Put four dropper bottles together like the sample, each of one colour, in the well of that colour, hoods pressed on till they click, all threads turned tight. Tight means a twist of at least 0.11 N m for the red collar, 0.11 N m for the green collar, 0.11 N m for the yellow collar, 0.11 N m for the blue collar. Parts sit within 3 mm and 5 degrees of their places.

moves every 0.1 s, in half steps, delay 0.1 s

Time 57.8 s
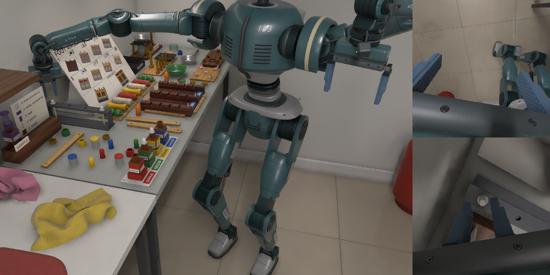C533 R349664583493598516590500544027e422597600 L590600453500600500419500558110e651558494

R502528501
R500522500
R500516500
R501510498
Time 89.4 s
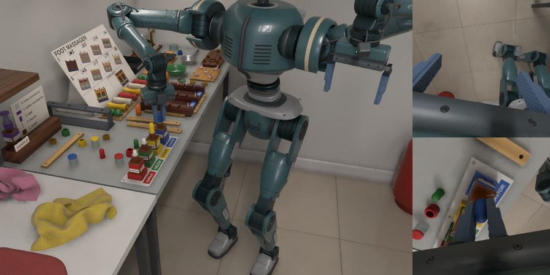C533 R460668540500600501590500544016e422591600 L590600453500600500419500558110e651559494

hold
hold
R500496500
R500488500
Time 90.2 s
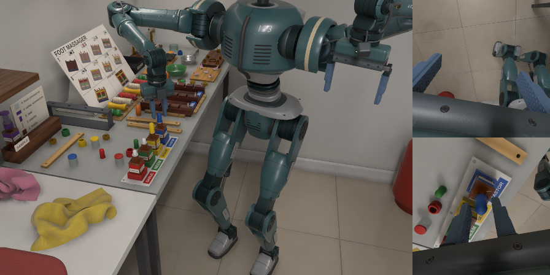C533 R460660539500600500590500544030e422588602 L590600453500600500419500558110e651558494

R457476483
R440510475
R430538472
R428560471e497512485
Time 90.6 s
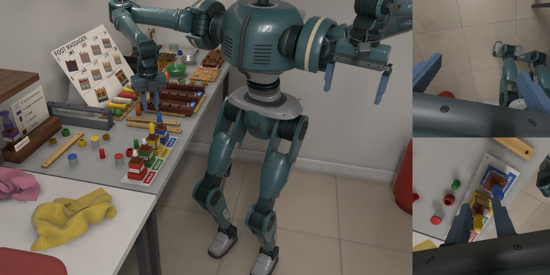C533 R450658535500600501590500544030e422589603 L590600453500600500419500558110e651559494

R439572477
R461576484
R481570492
R494550498
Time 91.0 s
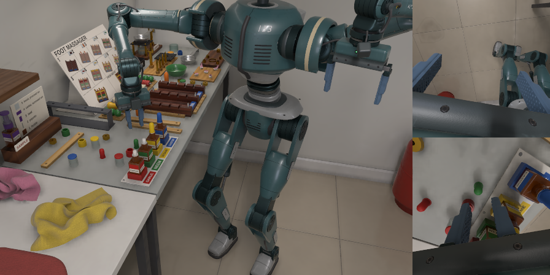C533 R439673531500600501590499544030e422593598 L590600453500600500419500558110e651559494

R500528500
hold
R500502500
hold
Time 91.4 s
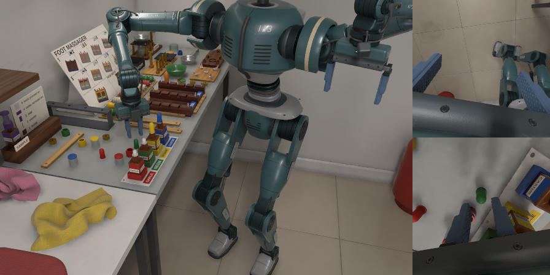C533 R439678531500600501590500544030e422595598 L590600453500600500419500558110e651559494

hold
R500514500
R500528500
R500534500
R500534500
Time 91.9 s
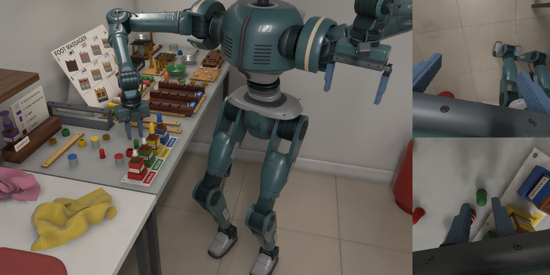C533 R439682531500600501590500543030e422596596 L590600453500600500419500558110e651559494

R500534500
R500534500
R500524500
R500514500
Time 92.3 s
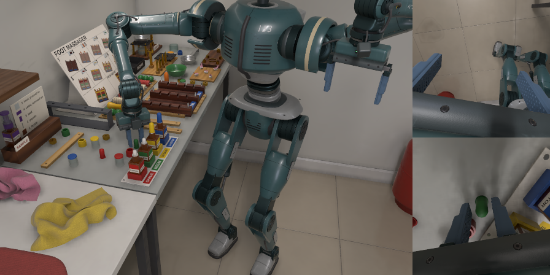C533 R439689531500600501590500544030e422599594 L590600453500600500419500558110e651559494

hold
hold
R500500500502500501483
hold
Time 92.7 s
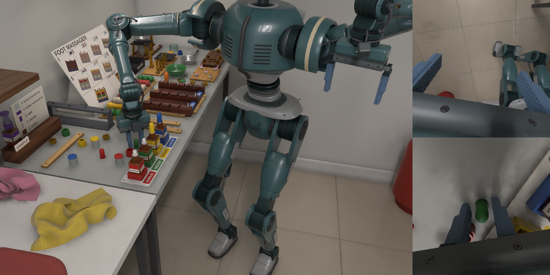C533 R439690531500600501590500544030e422599594 L590600453500600500419500558110e651559494

hold
hold
R500498500
R500486500e499490504
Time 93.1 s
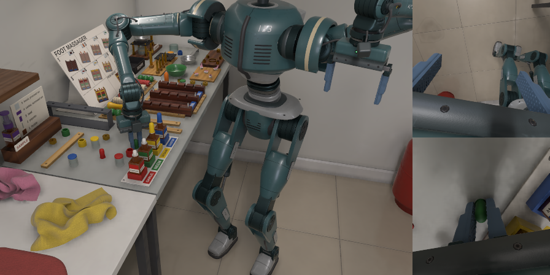C533 R439690531499600501590500544015e422599594 L590600453500600500419500558110e651559494

R500468500e498480512
R500440500e499474517
R501416498e501468524
R506408489e501466511
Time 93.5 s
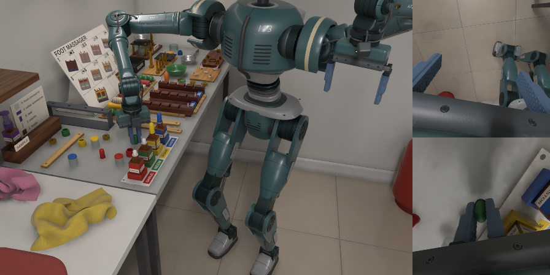C533 R439681531499600501590500544014e422594597 L590600453500600500419500558110e651558494

R513414477e501468496
R525432446e501474454
R538454418e504476418
R544474407500500500500
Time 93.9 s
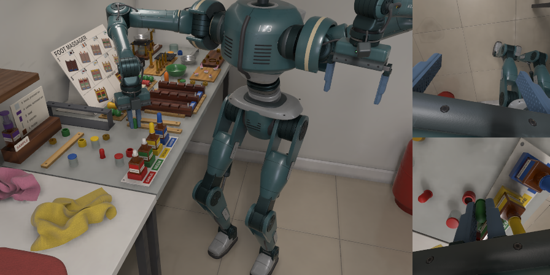C533 R443664523499600501590500544014e422588588 L590600453500600500419500558110e651558494

R542486413
R531494435
R517498460
R508500481
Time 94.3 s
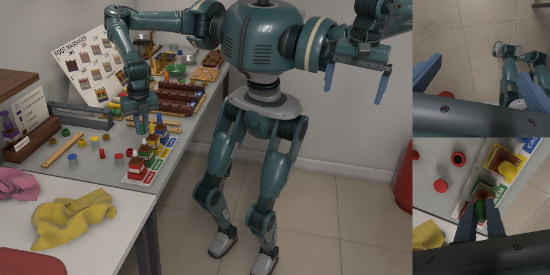C533 R450661506499600501590500544014e425587573 L590600453500600500419500558110e651558494

hold
hold
hold
hold
R499510502
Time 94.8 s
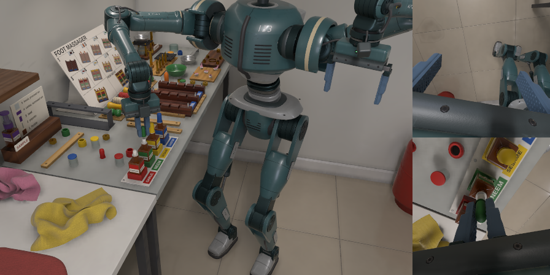C533 R451661505499600501590500544014e426587572 L590600453500600500419500558110e651558494

R500518503
R500518503
R500512500
R498508499
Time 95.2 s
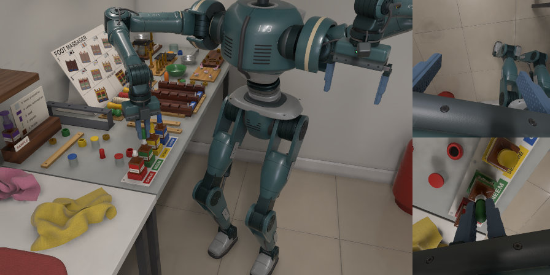C533 R451664505499600501590500544014e425589572 L590600453500600500419500558110e651559494

R500508500
R500508500
R500510500
R500510500
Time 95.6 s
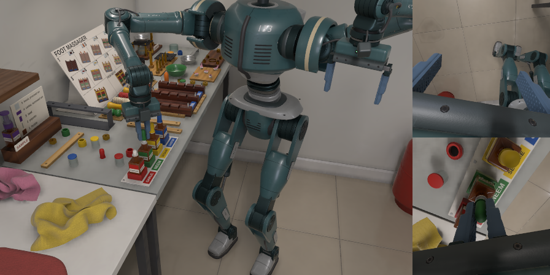C533 R451665505499600501590500544015e426589572 L590600453500600500419500558110e651559494

R500506500
R500504500
R500506500
R500508500500500500497
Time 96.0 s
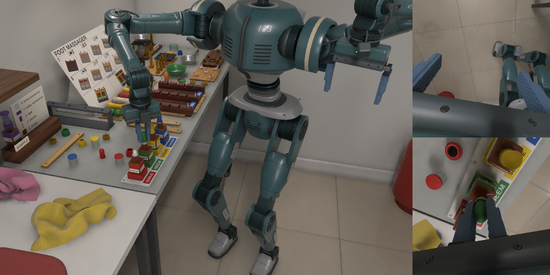C533 R451667505499600501590500544016e426590571 L590600453500600500419500558110e651559494

R500510500
R500508500
hold
hold
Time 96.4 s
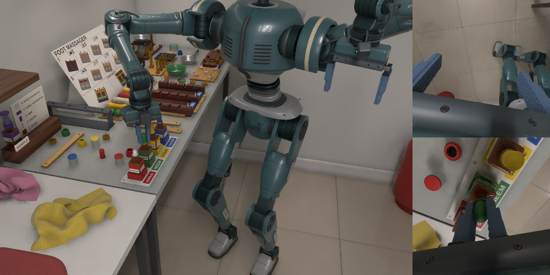C533 R451668505499600501590500544016e426591571 L590600453500600500419500558110e651558494

hold
hold
R500500500
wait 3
R500500500500500500514
hold
hold
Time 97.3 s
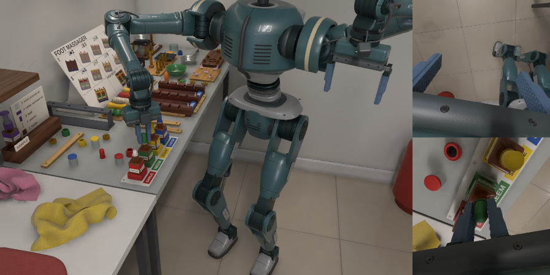C533 R451668505499600501590500544028e426591571 L590600453500600500419500558110e651559494

hold
R498498499
R498490499
R500474500
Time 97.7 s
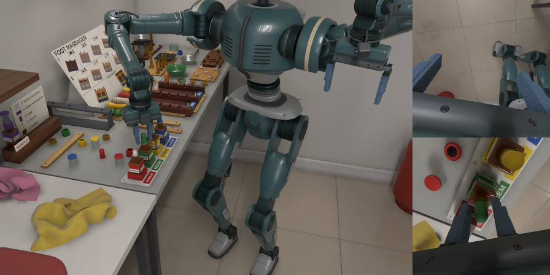C533 R451667505499600501590500544030e426590571 L590600453500600500419500558110e651558494

R500454500
R493446502
R477458507
R457482512
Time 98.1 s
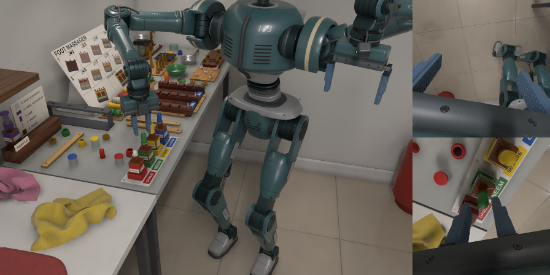C533 R449658506499600501590500544030e425586574 L590600453500600500419500558110e651558494

R437510518
R424532521
R418548522
R418554522
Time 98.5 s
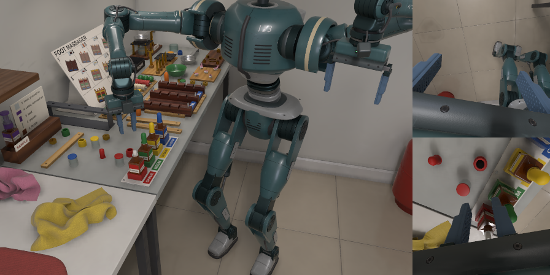C533 R433663510500600501590500544030e423590581 L590600453500600500419500558110e651559494

R420556520e496520517
R423554520
R431548519
R443538516
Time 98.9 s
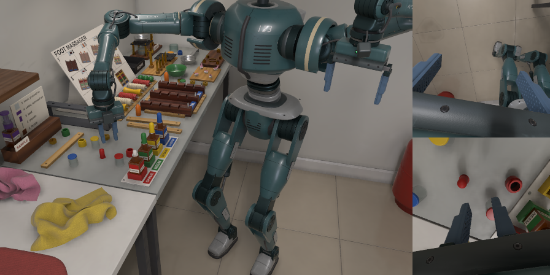C533 R417674514500600501590500544030e422595584 L590600453500600500419500558110e651559494

R463526511
R479516507
hold
R497500500
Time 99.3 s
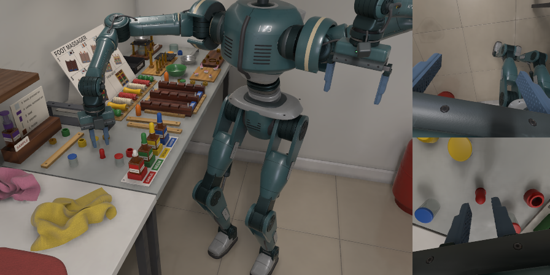C533 R411679516500600501590500544030e422597584 L590600453500600500419500558110e651559494

hold
hold
R501514498
R501528498
R500534500
